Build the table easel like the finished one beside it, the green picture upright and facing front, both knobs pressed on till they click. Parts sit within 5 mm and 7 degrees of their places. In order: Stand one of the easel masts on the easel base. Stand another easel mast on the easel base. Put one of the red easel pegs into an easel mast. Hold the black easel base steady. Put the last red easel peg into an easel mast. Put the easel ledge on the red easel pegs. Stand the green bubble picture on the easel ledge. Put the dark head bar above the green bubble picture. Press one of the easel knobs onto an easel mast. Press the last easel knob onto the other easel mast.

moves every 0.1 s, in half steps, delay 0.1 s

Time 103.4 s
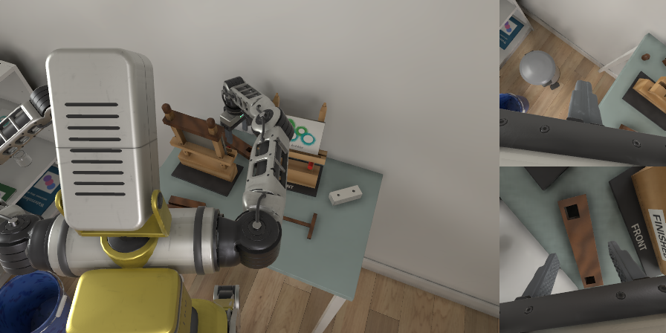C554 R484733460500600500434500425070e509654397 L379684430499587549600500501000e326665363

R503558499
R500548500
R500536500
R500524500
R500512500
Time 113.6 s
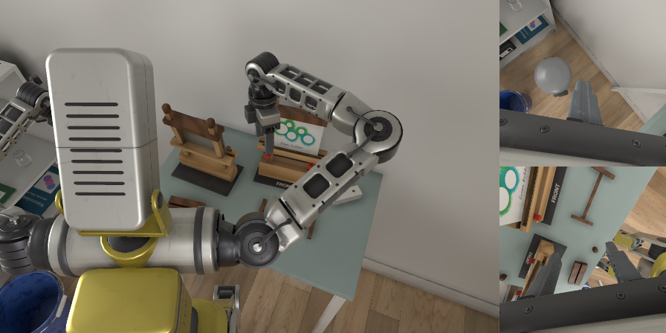C554 R505675402503599485530485406064e556623361 L348699450487588546597501526000e326668361

B500500480
R503502499 L502500501 B500500465
L504500501 B500500451
R503500499 B500500440
L504498501 B500500433
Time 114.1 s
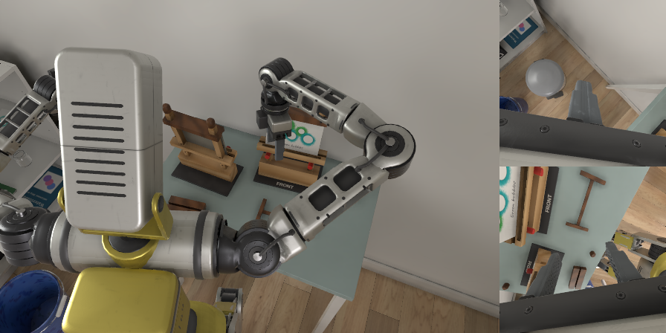C554 R513675395502599485520485403064e560623350 L362699458492588547599501517000e331668371

B500500428
R501500498 B500500426
L500500500 B500500428
B500500433
B500500441
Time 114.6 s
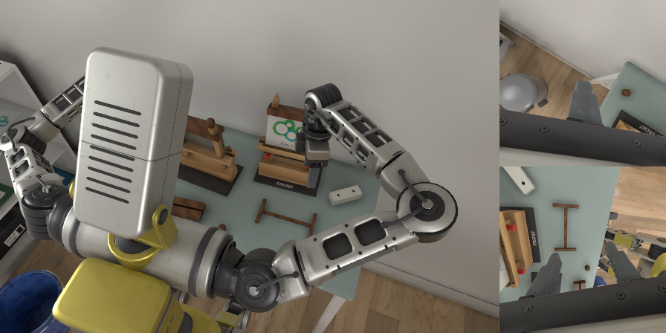C554 R534675374498599485494485401064e567623317 L404699474504588548600501490000e352668399

L498500499 B500500452
R499500502 B500500466
B500500480
L496500501
R497500501
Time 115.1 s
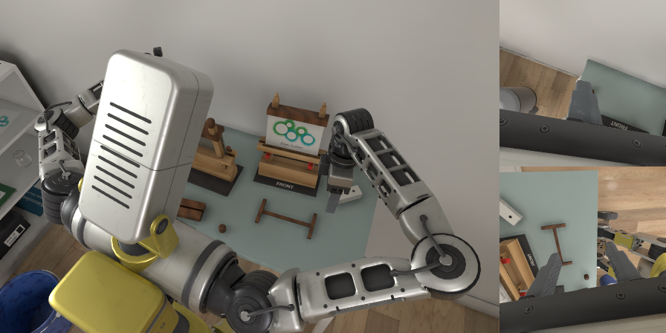C554 R543675359495599486479485403064e566623297 L431699478511588546597501475000e367668412

hold
hold
hold
L496494492499506502540
L493492483497512501540
